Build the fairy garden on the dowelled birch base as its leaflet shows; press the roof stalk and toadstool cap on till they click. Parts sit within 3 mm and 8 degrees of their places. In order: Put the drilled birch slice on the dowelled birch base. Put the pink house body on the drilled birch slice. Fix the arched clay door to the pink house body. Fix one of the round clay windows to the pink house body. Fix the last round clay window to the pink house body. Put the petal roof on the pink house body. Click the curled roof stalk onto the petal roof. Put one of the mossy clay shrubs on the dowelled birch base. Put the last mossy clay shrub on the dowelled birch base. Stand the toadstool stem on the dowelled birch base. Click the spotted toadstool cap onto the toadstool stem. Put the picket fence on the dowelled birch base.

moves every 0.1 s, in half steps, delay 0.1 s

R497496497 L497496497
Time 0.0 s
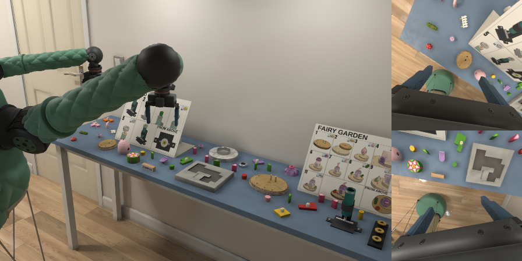C521 R469636609500600500598500480110e475549486 L376637707500600500598500480110e252599691

B500500505
B500500518
L496498501 B500500534
B500500549
B500500560
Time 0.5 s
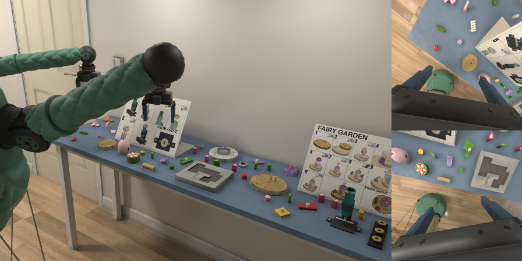C521 R463636621500600500599500487110e477549495 L363637712500600500599500487110e243599688

B500500566
B500500566
B500500562
B500500550
R500498497 B500500537
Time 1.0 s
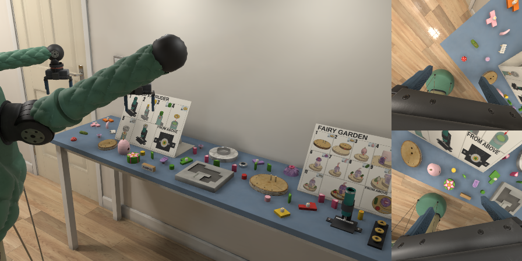C521 R437636655500600499599500510110e480549535 L319637721500600500599500510110e208599670

B500500520
hold
hold
hold
hold
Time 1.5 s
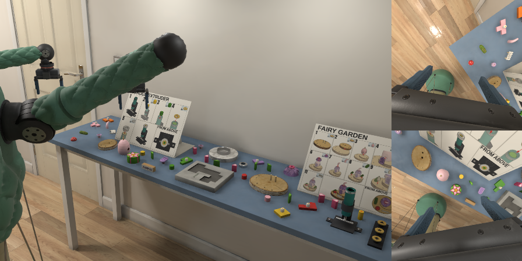C521 R431636661500600500599500515110e479549548 L310637721500600500599500515110e199599663

R487500506500502500500 L496498498 B500500500
R478506514500506500500
R461518528500510500500
R449528539500512500500
R446538544500514500500
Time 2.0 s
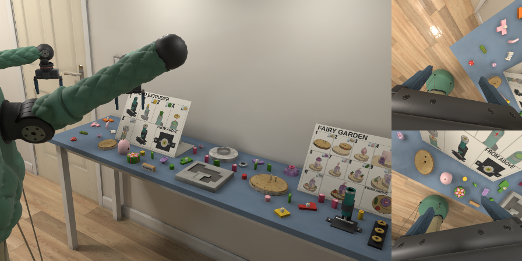C521 R424639666500600499599500510110e480551555 L309637721500600500599500516110e198599663

R447544543502516499500e520556596
R450546537503516500500e517562591
R453546535501514502500e511550586
R458544534501512502500e498530584
R459546532503512500500
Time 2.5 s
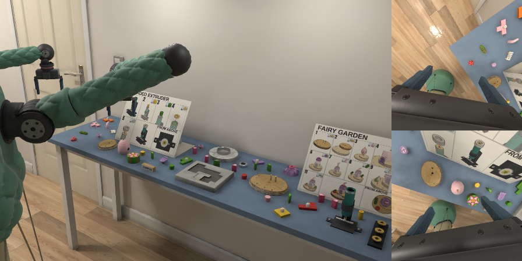C521 R410653678500600499600500495110e482562580 L310637721500600500599500515110e198598663

R459546532502514499500
R462546533500514500500e464474587
R459550532501514502500e447448591
R455552536501514502500e443458599
R452556539503516500500e447482604
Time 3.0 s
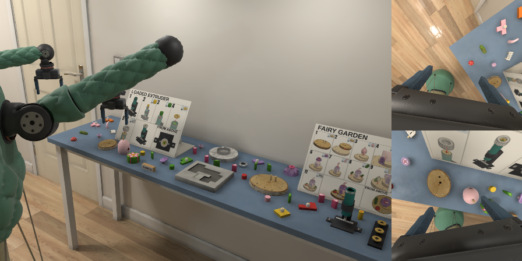C521 R401666686500600499599500483110e475556596 L310637721500600500599500515110e198599663

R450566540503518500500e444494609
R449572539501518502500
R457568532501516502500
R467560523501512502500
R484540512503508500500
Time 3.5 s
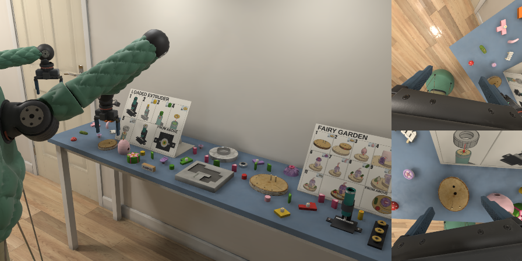C521 R389685697500600499595500468110e460553621 L310637721500600500599500515110e199598663

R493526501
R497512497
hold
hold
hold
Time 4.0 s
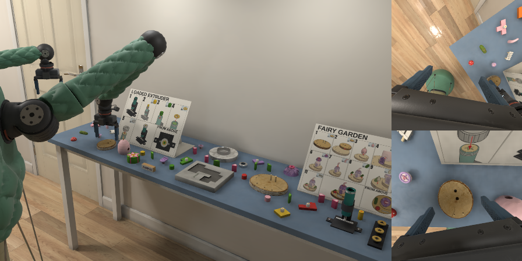C521 R387690698500600500594500466110e457555628 L310637721500600500599500515110e198598663

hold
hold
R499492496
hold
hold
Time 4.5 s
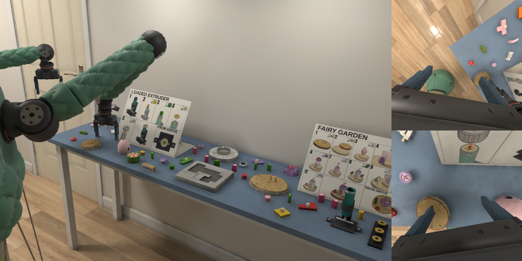C521 R387690698500600500594500466110e457555627 L310637721500600500599500515110e198598663

hold
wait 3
R489494494
R475492490500502500500
R457488490500504500500
R438484493500506500500
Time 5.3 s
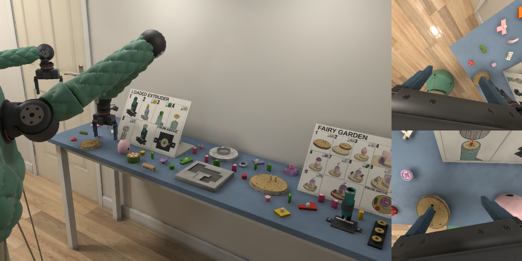C521 R385690697500600500594500466110e456554628 L310637721500600500599500515110e198598663

R421480497500508500500
R415482499500508500500
R435496501500506500500
R459508501500504500500e476522542
R482516500e504542529
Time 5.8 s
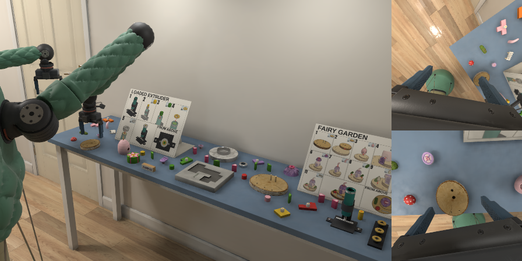C521 R366687696501600500591499459110e442549639 L309637721500600500599500515110e199598663

R496514498500502503500e511542519
R500506497e505528515
Re498516513
hold
hold
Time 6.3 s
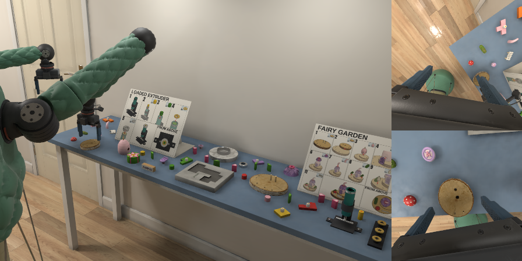C521 R365690697500600500591500458110e445553640 L310637721500600500599500515110e198598663

R499498498
hold
hold
hold
hold
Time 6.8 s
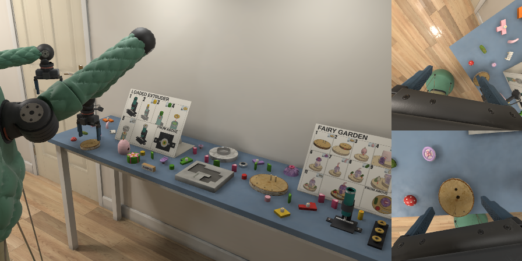C521 R365690697500600500591500458110e445554640 L310637721500600500599500515110e199598663

hold
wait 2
R499504498502500499500
R499514498
R497520497
R499520498
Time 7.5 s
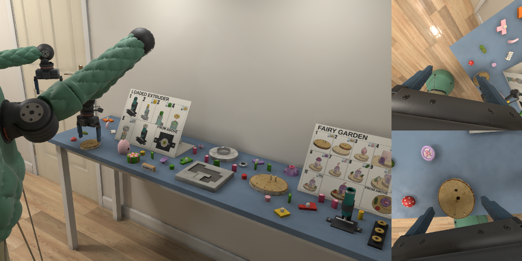C521 R364693697500600500591500459110e444554642 L310637721500600500599500515110e198598663

R499520498
R499518498
R499518498
R499518498
R499516498
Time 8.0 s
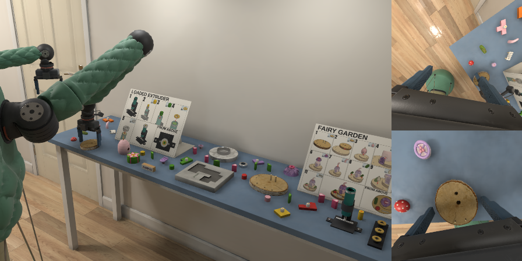C521 R364699697500600500591500458110e442556645 L310637721500600500599500515110e199598663

R499512498
hold
R499498496
R499496496500500500493
hold
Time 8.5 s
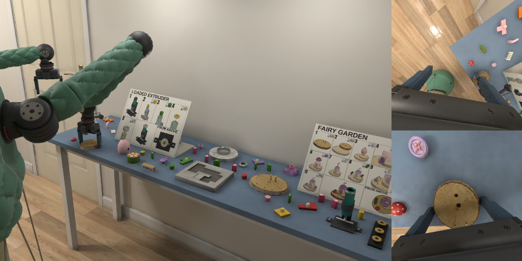C521 R364701697500600500591500459110e441558647 L310637721500600500599500515110e198598663

hold
R499498498502500499493
hold
R499496498500500500493
hold
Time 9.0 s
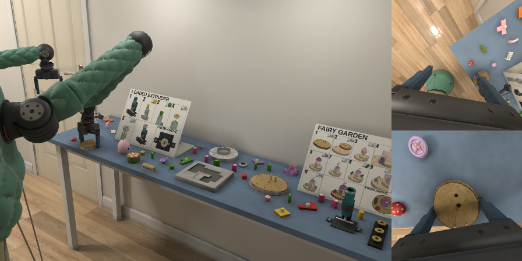C521 R364701697501600501591500459094e441558647 L310637721500600500599500515110e198598663

hold
hold
R497496497500500500493
R497496497500500500504
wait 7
R499484498
R502468496
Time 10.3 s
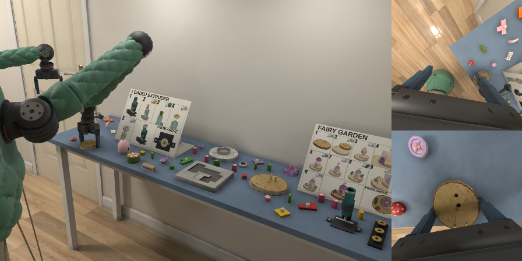C521 R364701697500600500591500459094e441558647 L310637721500600500599500515110e198598663

R513450491500496500500
R531436487500492500500
R554430480500490500500
R571428473500486497500
R583430468500484497500
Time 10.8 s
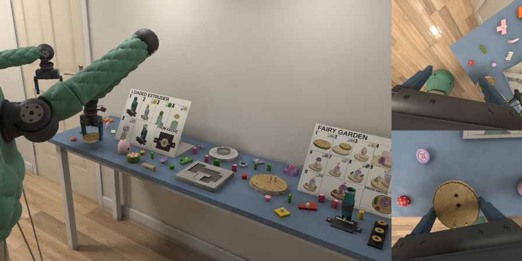C521 R373687694500600501593500464094e455554629 L310637721500600500599500515110e199598663

R586432468499484498500
R584442469499484498500
R582450469499486498500
R576460469499486498500
R567470471499488498500
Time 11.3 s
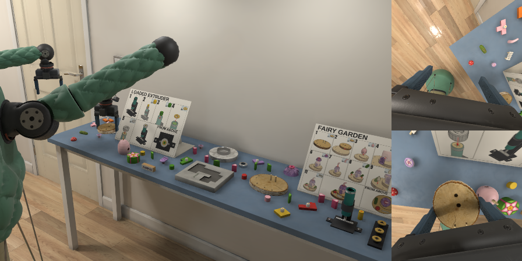C521 R393673687500600501597501477094e473560606 L310637721500600500599500515110e198598663

R564474474500490497500
R563478472500490497500e524518445
R563480469499490498500e505476451
R563480469499490498500e485434458
R572480467500488497500e470414460
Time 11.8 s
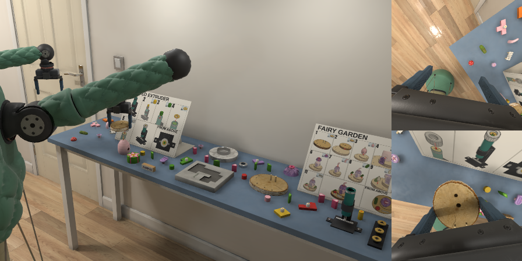C521 R411668681499600500599501487094e482565586 L310637721500600500599500515110e198599663

R584480462500486497500e480436446
R598480458500486500500e493464434
R601484455500484500500e501484433
R601488455499484498500e500488442
R601490455499484498500e498492446
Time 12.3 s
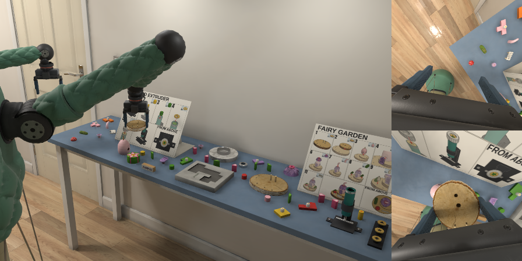C521 R434663671499600501600501500094e478548566 L310637721500600500599500515110e198598663

R600488453500484497500e498494449
R600490453500484497500e499498450
R598492455500484500500e500502457
R601494452500484500500
R601494452499484498500
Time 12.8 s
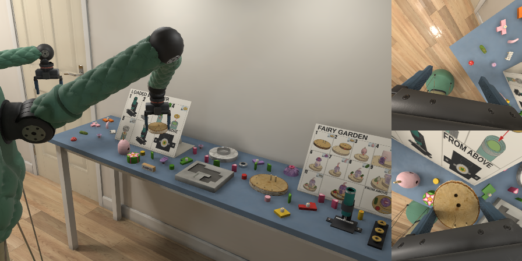C521 R464662658499600501599501517094e476544545 L310637721500600500599500515110e198599663

R600496453499484498500
R600496453499484498500
R599498452502484499500
R601498452502482499500e507518478
R599498452499484498500
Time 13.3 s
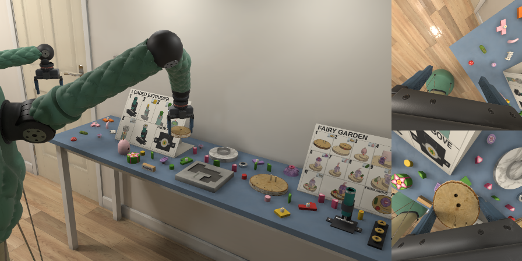C521 R489662648499600501595501530094e476546535 L310637721500600500599500515110e198599663

R600500451499484498500
R601502452502484499500
R600502451502484499500
R597502450499484498500
R596504452499484498500
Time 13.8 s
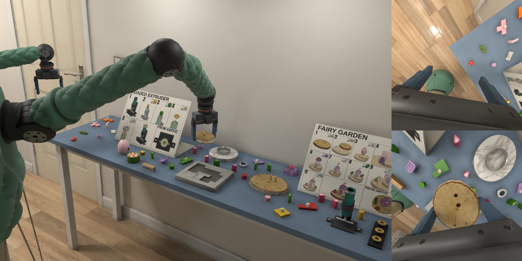C521 R517663635499600501590500545094e477552527 L310637721500600500599500515110e198599663

R596506452500484497500e517532504
R599508449502484499500e518534506
R597510448500484500500
R595512447499484498500
R595516447500484497500
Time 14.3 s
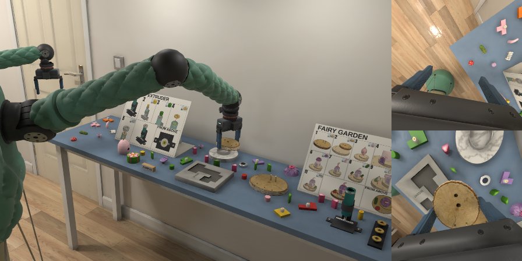C521 R544666623498600501582501558094e480559524 L310637721500600500599500515110e198599663

R592518447500484497500
R593522446502484499500
R590526446500484500500
R588528445499484498500
R588528445500484497500
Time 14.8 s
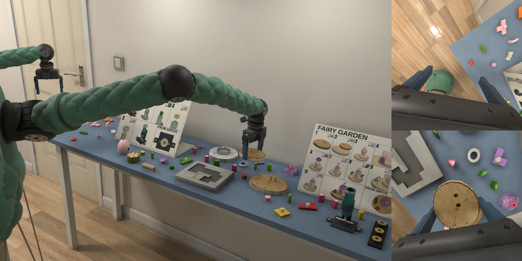C521 R572674608498600501571501571094e486574526 L310637721500600500599500515110e198599663

R585528448500484497500e525558542
R576530453499486498500
R558532463499488498500
R537528476500492497500
R516524488
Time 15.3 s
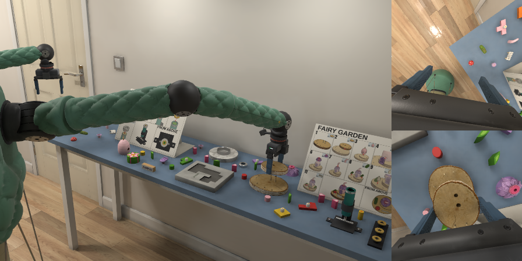C521 R591682597498600501562501579094e490585531 L310637721500600500599500515110e198599663

R502514496
R497506500500500500500
hold
hold
R497496497
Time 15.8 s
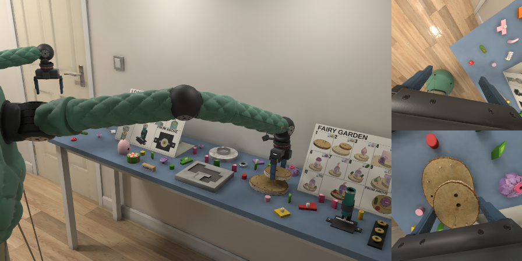C521 R593687596499600501560500580094e491588533 L310637721500600500599500515110e198599663

hold
hold
R496494498
hold
R497496497
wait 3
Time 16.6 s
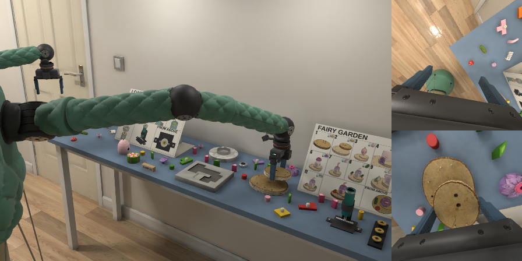C521 R593687595499600501560500580094e491588532 L310637721500600500599500515110e198599663

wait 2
R497502497
R499510498503502500500
R499514498
R499516498500500500500
R499514498
R497516497
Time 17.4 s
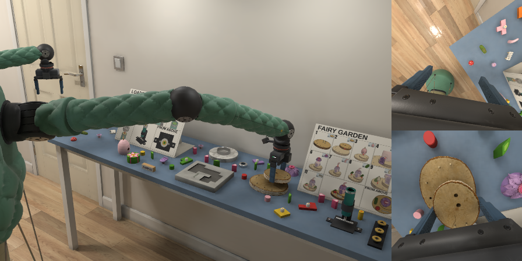C521 R593690596499600502561500579094e492589533 L310637721500600500599500515110e198599663

R497514497
R497514497
R497512497
R497510497
R499504498
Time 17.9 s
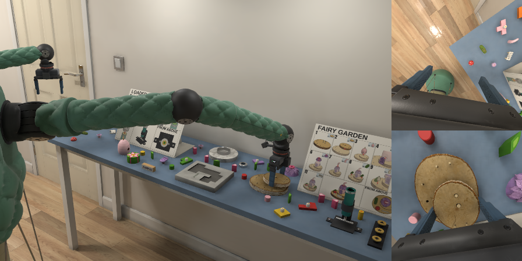C521 R593696595499600501561500580094e492592534 L310637721500600500599500515110e198599663

hold
hold
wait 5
R497498500
hold
hold
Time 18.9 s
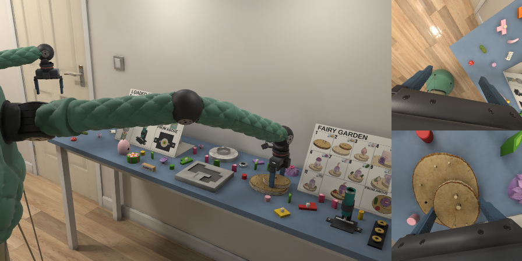C521 R593696596499600501561500580094e492592535 L310637721500600500599500515110e198599663

R499498498500500500510
hold
hold
hold
hold
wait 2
